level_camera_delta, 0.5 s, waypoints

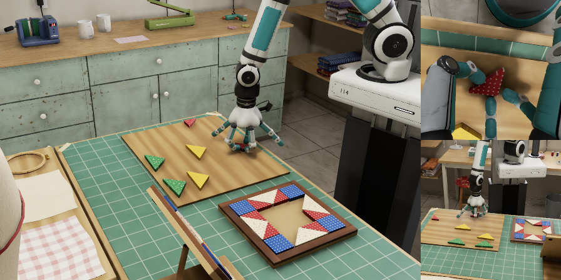R 114 711 1296, 0 100 0, -30 0 -95, 36, tips 0 -26 133, 113 -37 129, 15 21 133, -15 21 132, -111 -36 131. Base. Camera 727, 0 47 88, 100 -1 0

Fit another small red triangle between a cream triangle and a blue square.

R500501500500500500488t500507500i501500501m496495500r504495500l498499498 B500500500
